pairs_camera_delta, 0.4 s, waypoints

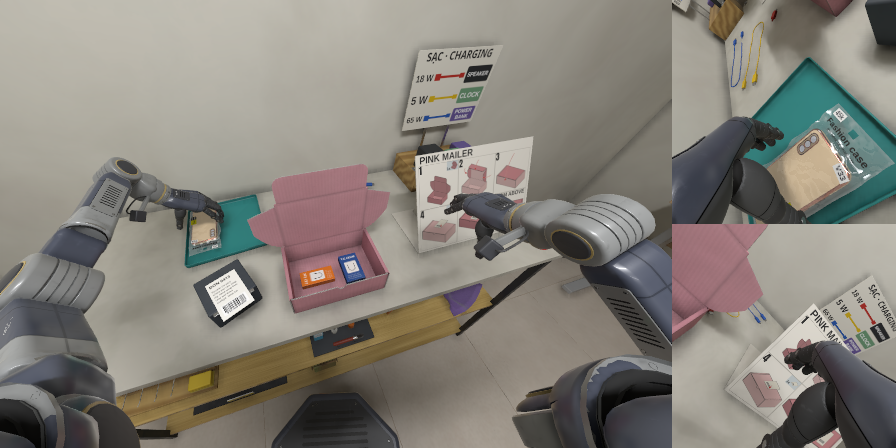R 290 15 505, 13 47 88, -29 -83 48, 96, tips 15 -12 123, 21 106 124, 4 106 125, -13 107 122, -28 104 102. L -437 -4 724, -16 58 80, -92 21 -33, 96, tips 15 12 123, 21 -106 124, 4 -106 126, -13 -107 122, -28 -105 102. Base. Camera 589, 0 -69 -73

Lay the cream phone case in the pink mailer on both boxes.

R: position x=+0 y=+0 z=+0 | L: position x=+0 y=+22 z=+23 rotation rx=+0.0 ry=-0.1 rz=+0.1 thumb thumb_x=+0 thumb_y=+0 thumb_z=+0 index index_x=+0 index_y=+0 index_z=+0 middle middle_x=+0 middle_y=+0 middle_z=+0 little little_x=+0 little_y=+0 little_z=+0 | base forward=+0 left=+0 turn_left=+0.0
